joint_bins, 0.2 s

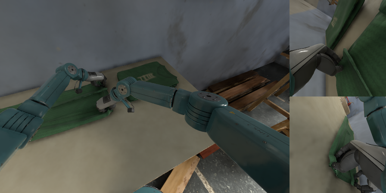R joints 76 -8 -86 55 86 -42 -57, 514 192 17, 31 14 -94, -26 96 6, 10, tips 15 36 123, 21 60 124, 4 62 124. L joints 62 27 -36 51 68 -53 -63, 699 279 18, 32 13 -94, -55 83 -7, 8, tips 15 -37 122, 21 -59 124, 4 -61 124. Torso joints 261. Base. Head 0 49. Camera 164 -1 513, 66 0 -75, 0 -100 0

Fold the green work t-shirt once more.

128 127 128 126 128 128 127 19 129 132 127 128 125 127 128 126 128 128 128 128 128 128 128 128 2 129 126 128 128 130 128 128 129 128 128 128 128 128 128 128
